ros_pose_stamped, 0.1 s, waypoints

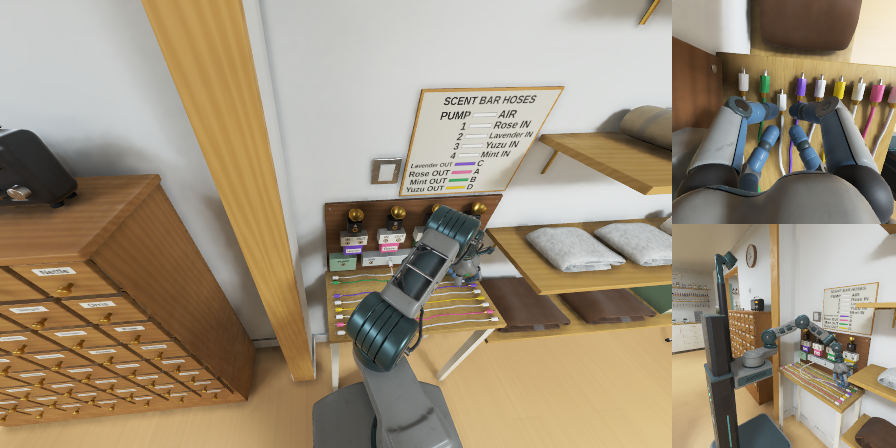R 518 -411 38, 3 -28 -96, -74 64 -21, 27, tips 0 -23 157, 23 0 158, 0 23 158, -23 0 157. Base. Camera 24 154 812, 75 -8 -66, -11 -99 0
pose: {position: {x: 0.5179, y: -0.4113, z: 0.0375}, orientation: {x: 0.404, y: -0.903, z: 0.136, w: 0.046}}
gripper: {position: 0.0267}
thumb: {thumb_x: 0.0000, thumb_y: -0.0227, thumb_z: 0.1574}
index: {index_x: 0.0227, index_y: 0.0000, index_z: 0.1576}
middle: {middle_x: 0.0000, middle_y: 0.0231, middle_z: 0.1576}
ring: {ring_x: -0.0232, ring_y: 0.0000, ring_z: 0.1574}
base: {forward: 0.0000, left: 0.0000, turn_left: 0.000}

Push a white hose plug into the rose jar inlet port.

pose: {position: {x: 0.5210, y: -0.4189, z: 0.0171}, orientation: {x: 0.380, y: -0.919, z: 0.102, w: 0.005}}
gripper: {position: 0.0273}
index: {index_x: 0.0236, index_y: 0.0000, index_z: 0.1575}
middle: {middle_x: 0.0000, middle_y: 0.0235, middle_z: 0.1576}
ring: {ring_x: -0.0228, ring_y: 0.0000, ring_z: 0.1572}
base: {forward: 0.0004, left: 0.0000, turn_left: 0.001}
